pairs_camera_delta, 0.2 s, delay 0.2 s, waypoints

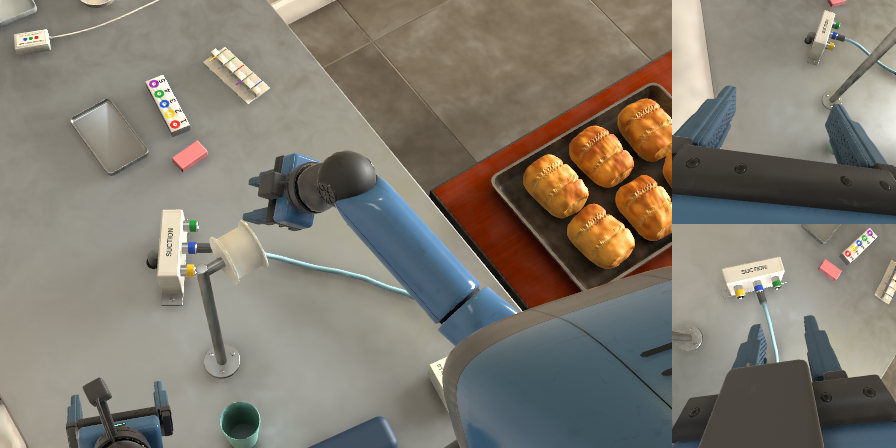R -112 -34 1614, -56 10 82, 15 -96 22, 42. L -278 227 1430, -21 -32 92, 97 -14 17, 94. Base. Camera 2426, 0 -49 -87

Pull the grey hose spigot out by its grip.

R: position x=-16 y=-9 z=+0 rotation rx=+6.2 ry=-1.1 rz=-8.6 grip=-3 | L: position x=-1 y=+1 z=+0 | base forward=+1 left=+0 turn_left=+0.0
